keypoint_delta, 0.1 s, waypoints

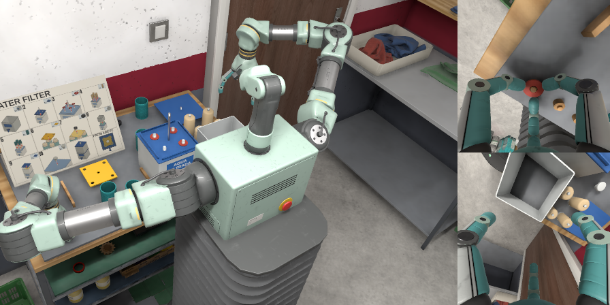R 150 952 1346, 0 100 0, -58 0 82, 134, tips 0 -75 146, 65 37 147, -65 37 147. L -421 1242 855, 0 100 0, -29 0 96, 31, tips 0 23 132, 20 -12 132, -21 -12 132. Base. Camera 2065, 7 68 73, 99 -11 0

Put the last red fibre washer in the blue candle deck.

R501500501500500494497500503t500500501i500500500m500500500 L500500500501500496498501505t500499500i498501500m502501500 B500500500
